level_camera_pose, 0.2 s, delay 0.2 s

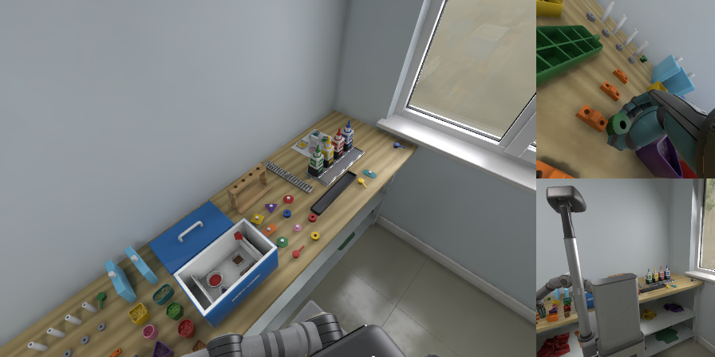R -489 1043 111, 0 100 0, -60 0 80, 34, tips 13 14 105, 20 60 106, 5 61 106. Base. Camera 1059, -5 74 67, 100 6 0
R378761278500600500440500580034t500500500i500500500m500500500 B500500500

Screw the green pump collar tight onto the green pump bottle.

R378759278500600500439500579016t501517496i499495499m500493497
